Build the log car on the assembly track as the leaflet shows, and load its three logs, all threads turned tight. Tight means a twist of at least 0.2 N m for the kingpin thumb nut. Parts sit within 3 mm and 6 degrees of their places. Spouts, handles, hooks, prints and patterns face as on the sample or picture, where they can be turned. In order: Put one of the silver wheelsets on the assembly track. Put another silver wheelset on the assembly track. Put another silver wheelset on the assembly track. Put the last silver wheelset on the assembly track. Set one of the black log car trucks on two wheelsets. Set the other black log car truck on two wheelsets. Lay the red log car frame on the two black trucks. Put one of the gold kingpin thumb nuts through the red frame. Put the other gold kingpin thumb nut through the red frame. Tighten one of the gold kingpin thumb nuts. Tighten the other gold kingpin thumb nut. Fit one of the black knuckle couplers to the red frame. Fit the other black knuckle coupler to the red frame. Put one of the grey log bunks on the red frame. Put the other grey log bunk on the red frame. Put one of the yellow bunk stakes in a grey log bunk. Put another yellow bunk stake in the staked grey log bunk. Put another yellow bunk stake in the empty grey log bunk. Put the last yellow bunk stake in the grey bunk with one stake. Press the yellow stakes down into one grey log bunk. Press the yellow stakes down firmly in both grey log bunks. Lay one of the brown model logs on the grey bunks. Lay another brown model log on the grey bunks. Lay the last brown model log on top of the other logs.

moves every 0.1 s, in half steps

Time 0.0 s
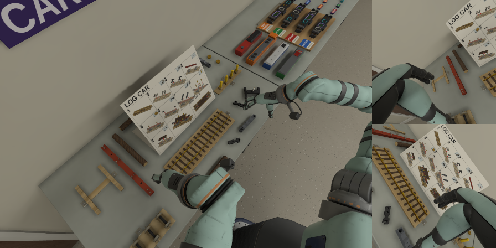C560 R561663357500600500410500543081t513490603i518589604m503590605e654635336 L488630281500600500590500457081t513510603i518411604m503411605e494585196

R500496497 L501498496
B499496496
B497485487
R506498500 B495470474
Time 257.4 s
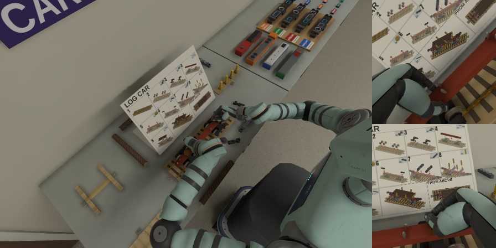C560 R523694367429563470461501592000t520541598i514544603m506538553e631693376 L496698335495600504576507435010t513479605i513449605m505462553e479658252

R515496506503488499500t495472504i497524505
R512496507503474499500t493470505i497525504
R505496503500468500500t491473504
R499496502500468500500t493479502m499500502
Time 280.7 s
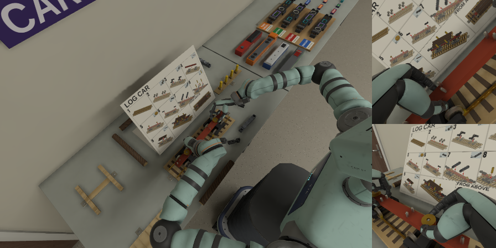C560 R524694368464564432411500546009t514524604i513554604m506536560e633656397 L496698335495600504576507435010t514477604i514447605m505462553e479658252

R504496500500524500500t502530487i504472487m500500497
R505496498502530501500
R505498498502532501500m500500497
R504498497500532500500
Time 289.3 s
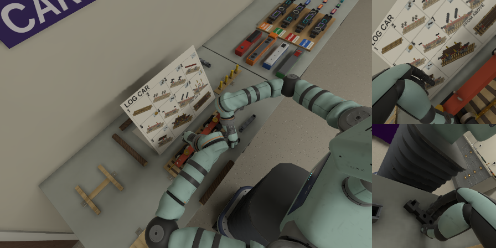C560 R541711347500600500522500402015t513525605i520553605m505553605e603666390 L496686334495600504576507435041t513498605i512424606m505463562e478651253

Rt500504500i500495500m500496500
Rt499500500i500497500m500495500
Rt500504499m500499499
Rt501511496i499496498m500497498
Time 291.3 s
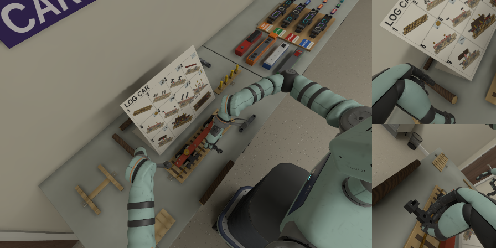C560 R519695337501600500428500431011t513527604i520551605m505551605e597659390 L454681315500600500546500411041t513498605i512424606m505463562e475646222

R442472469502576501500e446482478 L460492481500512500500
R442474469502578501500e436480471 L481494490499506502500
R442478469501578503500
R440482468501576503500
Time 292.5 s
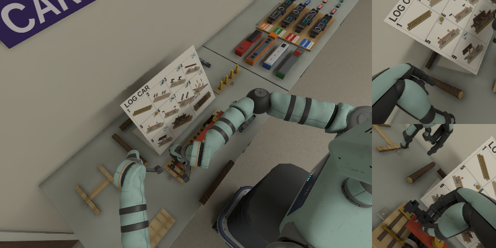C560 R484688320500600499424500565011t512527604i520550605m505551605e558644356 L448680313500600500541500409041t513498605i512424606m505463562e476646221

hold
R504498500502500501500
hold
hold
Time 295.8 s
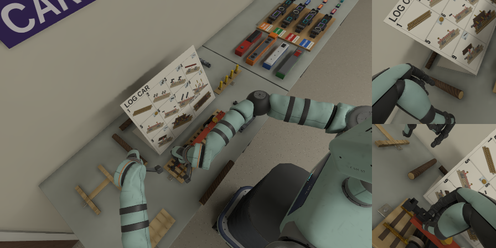C560 R484694321498600499424499565007t514530604i518552606m504546604e559648356 L448680313500600500541500409041t513498605i512424606m505463562e476646221

R503498499
R503498499t500529486m499492496
R503498499498502499500
hold
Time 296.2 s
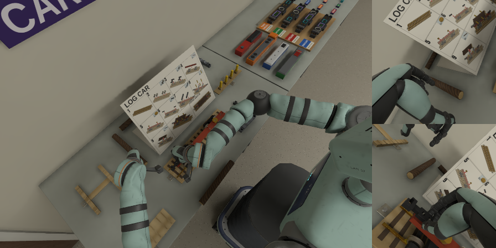C560 R484694321498600498425500566007t514530604i517552606m504546603e559648357 L448680313500600500541500409041t513498605i512424606m505463562e476646221

R503498499499500502500
hold
hold
Rt500528485
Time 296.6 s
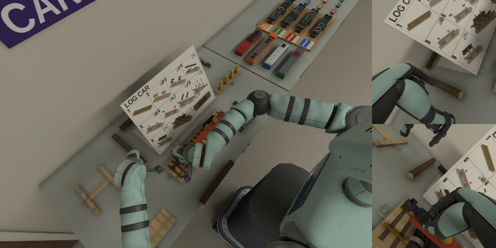C560 R484694321497600497425499566006t514530604i517552606m504546603e559649357 L448680313500600500541500409041t513498605i512424606m505463562e476646221

Rt498522490i500482493m501496498
hold
Rt498525488i499480491m501494497
Rt499527487i497479491
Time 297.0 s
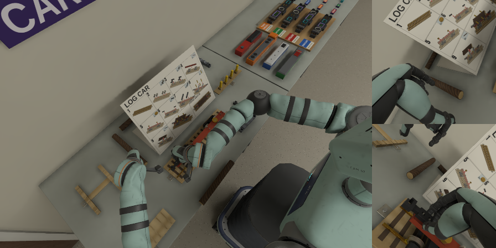C560 R485694321497600498425499567007t513530604i520552606m505546603e559649357 L448680313500600500541500409041t513498605i512424606m505463562e476646221

R503496499
hold
Rm500497499
Rt499524489i491482491
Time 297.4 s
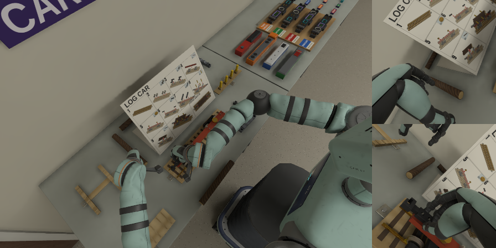C560 R485694321497600498426500567005t513529604i526550605m505544603e559649357 L448680313500600500541500409041t513498605i512424606m505463562e476646221

Rt499511497i496493498m500499500
Rt500499500i501500500m500500499
Ri502501500m500501500
R501498498t500499500i501501500m500502500
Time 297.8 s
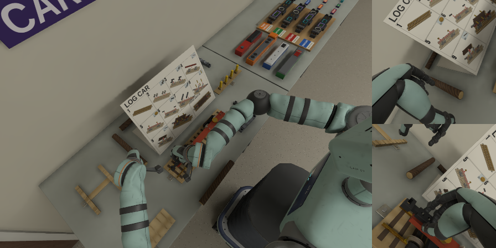C560 R485694321497600498425500567009t513527604i526552606m505545603e559649357 L448680313500600500541500409041t513498605i512424606m505463562e476646221

Rt500498499i500502499m500503500
Rt500496499i501505499m500506500
Rt500492500i498508499m501513502
Rt500495501i497505500m501515503
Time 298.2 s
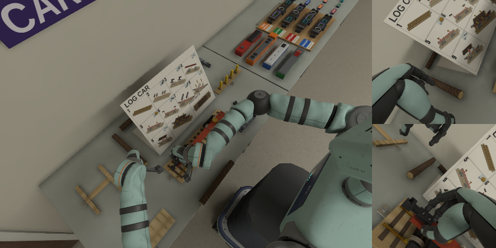C560 R485694321497600497425500566020t513522604i525558605m505552603e559649357 L448680313500600500541500409041t513498605i512424606m505463562e476646221

Ri496502501m501515503
R503494499i496499500m500508501
R504482500i497499500m500500501
R505468503t500499500i498501500
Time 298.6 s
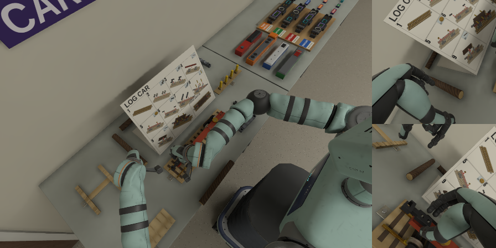C560 R484692321497600498425499566027t513520605i520558605m506562606e559648357 L448680313500600500541500409041t513498605i512424606m505463562e476646221

R511466508500494500500m500497500
R522474518500486500500i500501500
R539482537500476500500t500499500
R555484554500466500500
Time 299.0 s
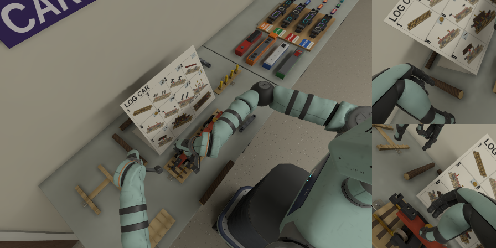C560 R490687327497600497417499555027t513520605i520560605m506560605e564646365 L448680313500600500541500409041t513498605i512424606m505463562e476646221

R567484567501458498500
R574482570501454498500
R575482571501452498500
R574484573501450498500
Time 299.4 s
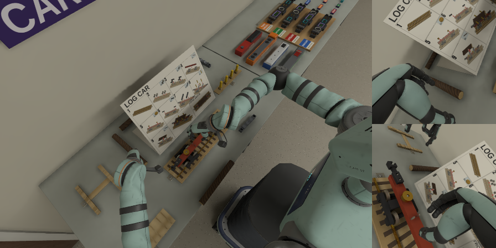C560 R506684342499600498403499523028t513519605i520560605m506560605e583648385 L448680313500600500541500409041t513498605i512424606m505463562e476646221

R574486573501450498500
R574488573501450498500
R574492573501450498500
R575494576501450498500
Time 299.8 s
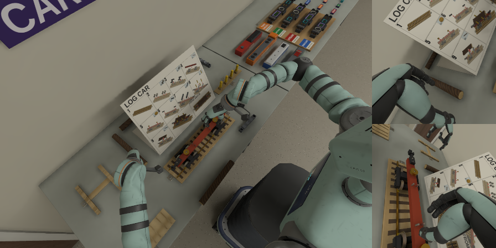C560 R522682358500600499401500485028t513519605i520560605m506560605e607649396 L448680313500600500541500409041t513498605i512424606m505463562e476646221

R575496576500450500500
R574500573500452500500
R574504573501452498500e571506503
R574506573501450498500
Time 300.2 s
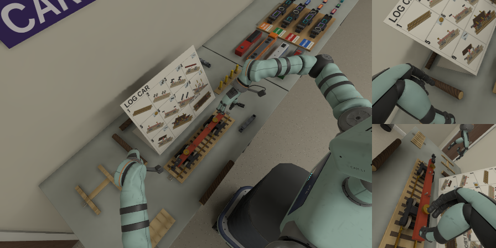C560 R538683375500600499413500450028t513519605i520560605m506560605e627649399 L448680313500600500541500409041t513498605i512424606m505463562e476646221

R574508573500450500500
R573508572500450500500
R573510572501452498500
R571510571501452498500
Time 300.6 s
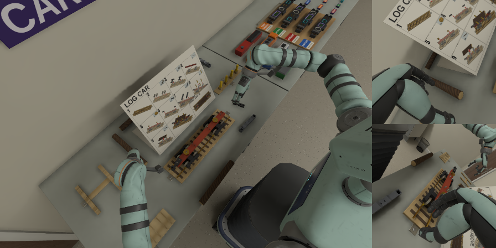C560 R554685391500600500437500422028t513519605i520560605m506560605e637649398 L448680313500600500541500409041t513498605i512424606m505463562e476646221

R560518559501460498500
R545528544500468500500
R527534526500482500500
R511536508501494498500
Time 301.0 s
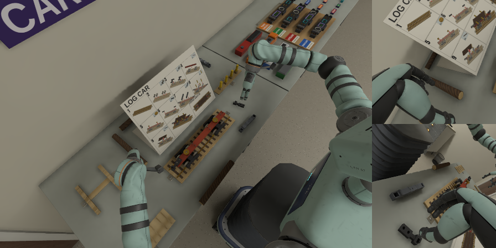C560 R562692399500600500454499411028t513519605i520560605m506560605e639650398 L448680313500600500541500409041t513498605i512424606m505463562e476646221

R504524500
hold
hold
R502516496
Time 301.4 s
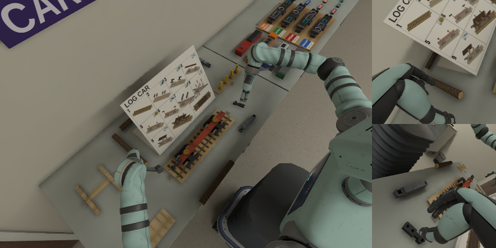C560 R562694399500600500454500411028t513519605i520560605m506560605e638652397 L448680313500600500541500409041t513498605i512424606m505463562e476646221

R504538497500498500500
R504556497
R501562498t500502500i500498500m500498500
R502552496502500501500t500505499
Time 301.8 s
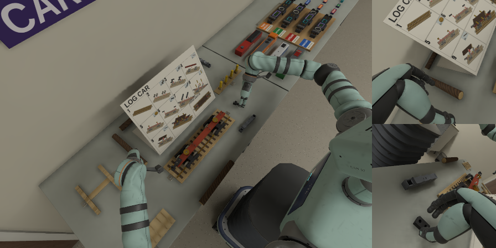C560 R562706399500600500455500411027t513519605i520559605m506559605e638658396 L448680313500600500541500409041t513498605i512424606m505463562e476646221

R502536496t500502500
R501516498t500505499i500498499m500498499
Rt500499500i500499500m500499500
hold
Rt500500501i500499501m500498501
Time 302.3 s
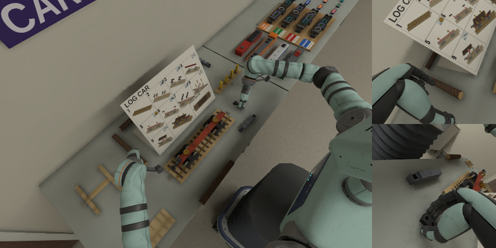C560 R562711399500600500455500411022t513522604i520557605m506557605e638661395 L448680313500600500541500409041t513498605i512424606m505463562e476646221

Rt500503500i500496500m500495500
Rt500504500i500495500m500495500
Rt500505500i500494500m500494500
Rt500504500i500495500m500495500
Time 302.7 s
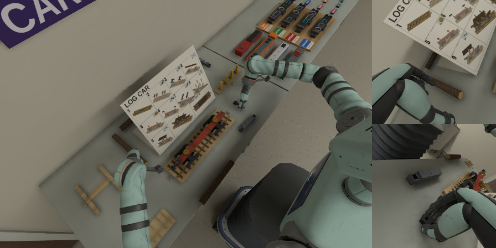C560 R562711399500600500455500411014t513525604i520552605m506552606e638661395 L448680313500600500541500409041t513498605i512424606m505463562e476646221

Rt500499500i500494500m500499500
Rt500505498i499498499m499498498
Rt501512496i499496498m499495497
Rt502519493i498494497m499492496
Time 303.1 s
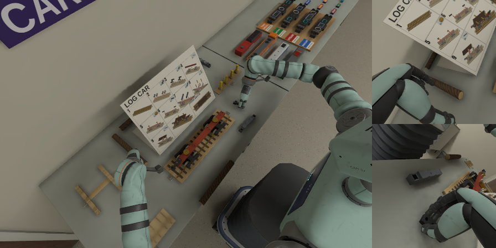C560 R562711399500600500455500411012t512525604i520550605m505550605e638661395 L448680313500600500541500409041t513498605i512424606m505463562e476646221

Rt502518494i499492497
hold
Rm500492497
hold
